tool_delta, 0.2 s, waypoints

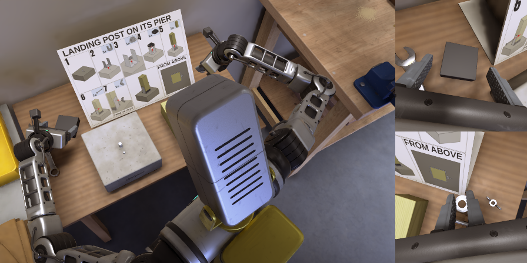R 90 1015 744, -42 87 28, 55 0 84, 18. L -379 1085 521, 10 71 70, 99 0 -13, 89. Base. Camera 1914, 7 90 43, 100 -7 0

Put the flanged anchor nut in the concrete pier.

R494453476506500490482 L500500500 B500500500
